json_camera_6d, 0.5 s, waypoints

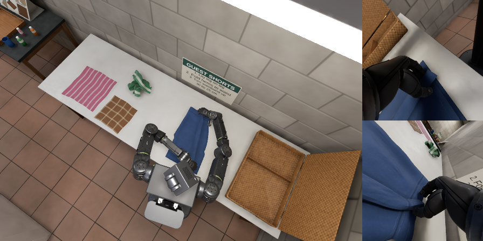R 174 -48 1669, -2 15 99, -84 -54 6, 37, tips 12 15 104, 17 64 106, 4 64 105, -10 65 103, -23 66 92. L 64 359 1519, -16 26 95, -83 -55 1, 37, tips 13 -15 104, 18 -64 105, 3 -64 105, -11 -64 102, -23 -66 91. Base. Camera 1583, 3 -34 -94
{"right": {"position": [0.174, -0.048, 1.669], "rotation": [-0.548, 0.825, -0.138, -0.836, -0.544, 0.063], "gripper": 0.037, "thumb": [0.012, 0.015, 0.104], "index": [0.017, 0.064, 0.106], "middle": [0.004, 0.064, 0.105], "ring": [-0.010, 0.065, 0.103], "little": [-0.023, 0.066, 0.092]}, "left": {"position": [0.064, 0.359, 1.519], "rotation": [-0.531, 0.792, -0.301, -0.832, -0.555, 0.009], "gripper": 0.037, "thumb": [0.013, -0.015, 0.104], "index": [0.018, -0.064, 0.105], "middle": [0.003, -0.064, 0.105], "ring": [-0.011, -0.064, 0.102], "little": [-0.023, -0.066, 0.091]}, "base": [0.000, 0.000, 0.000]}

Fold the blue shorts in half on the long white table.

{"right": {"position": [0.171, -0.043, 1.677], "rotation": [-0.509, 0.843, -0.176, -0.835, -0.434, 0.339], "gripper": 0.037, "thumb": [0.013, 0.014, 0.104], "index": [0.018, 0.065, 0.105], "middle": [0.003, 0.065, 0.105], "ring": [-0.010, 0.065, 0.103], "little": [-0.023, 0.066, 0.092]}, "left": {"position": [0.063, 0.362, 1.529], "rotation": [-0.533, 0.791, -0.301, -0.836, -0.436, 0.334], "gripper": 0.037, "thumb": [0.013, -0.015, 0.104], "index": [0.018, -0.065, 0.105], "middle": [0.003, -0.063, 0.105], "ring": [-0.011, -0.064, 0.102], "little": [-0.023, -0.067, 0.091]}, "base": [0.000, 0.000, 0.000]}
